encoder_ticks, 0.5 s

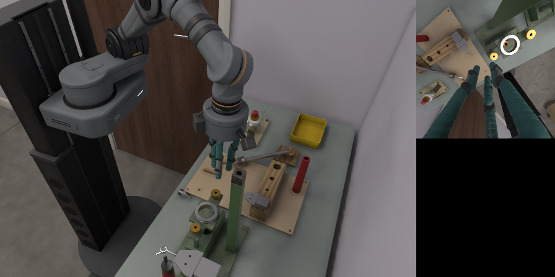R joints -68 97 41 78 -22 73 126, 493 -67 205, -3 -1 -100, 11 -99 1, 30. Torso joints 800. Base. Camera 654 -574 805, -26 68 -68, 93 36 0
1269,3152,2517,2930,1797,2883,3478,30,800,0,0,2048

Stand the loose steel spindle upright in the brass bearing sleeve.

1184,3056,2591,2885,1797,2868,3551,35,800,0,0,2048
